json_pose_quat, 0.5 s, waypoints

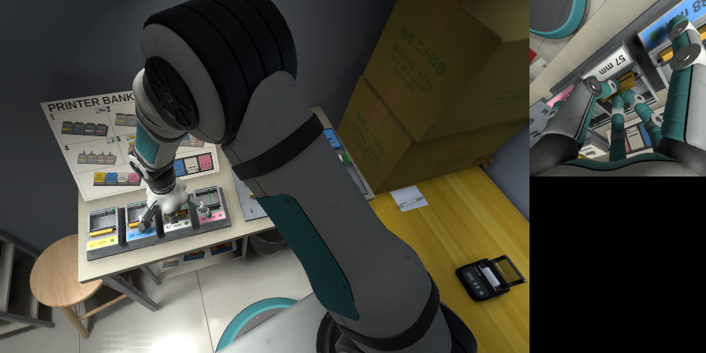R 541 160 76, -1 -1 -100, 98 -22 -1, 4, tips 0 -9 146, 90 -29 145, 6 9 146, -6 8 146, -89 -29 145. Base. Camera 148 174 815, 44 -34 -83, -49 -87 10
{"arm": {"position": [0.541, 0.160, 0.076], "rotation": [0.002, 0.780, 0.626, -0.009], "gripper": 0.004, "thumb": [0.000, -0.009, 0.146], "index": [0.090, -0.029, 0.145], "middle": [0.006, 0.009, 0.146], "ring": [-0.006, 0.008, 0.146], "little": [-0.089, -0.029, 0.145]}, "base": [0.000, 0.000, 0.000]}

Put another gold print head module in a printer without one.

{"arm": {"position": [0.540, 0.159, 0.061], "gripper": 0.023, "thumb": [0.000, 0.020, 0.122], "middle": [-0.010, -0.014, 0.125], "ring": [0.009, -0.017, 0.123]}}
